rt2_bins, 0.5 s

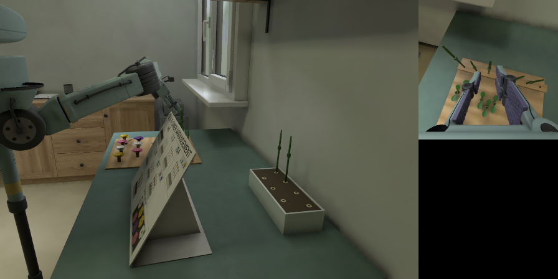R 674 534 197, 56 15 -82, 25 -97 0, 30. Base. Camera 565 -778 465, 20 93 -31, 98 -21 2

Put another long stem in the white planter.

0 152 134 105 128 128 128 191 128 128 128
